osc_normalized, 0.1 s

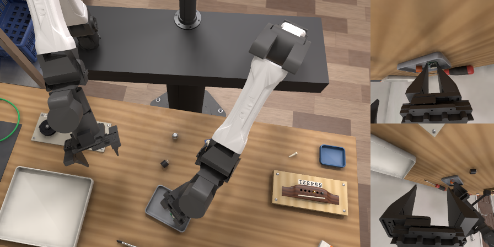R 438 -189 105, 63 28 -72, -43 90 -2, 75. L 545 17 18, 44 -49 -76, 74 67 0, 21. Camera 612 31 838, -35 -2 -93, -6 100 0

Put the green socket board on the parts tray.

[0.000, 0.000, 0.000, 0.000, 0.000, 0.000, -0.99, 0.000, 0.000, 0.000, -0.001, -0.003, 0.002, 0.13]
